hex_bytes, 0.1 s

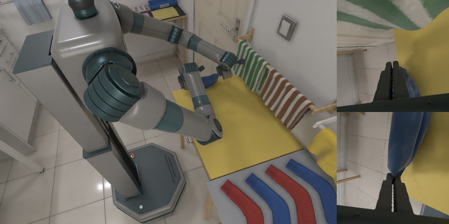R 11 809 882, -16 84 52, 24 55 -80, 4. L 267 808 959, 6 81 58, 24 56 -80, 3. Base. Camera 1641, -7 77 63, 100 9 0

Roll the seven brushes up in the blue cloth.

8027FA80887B7EB80BF967FD7F78018777FE81EFE0800800800
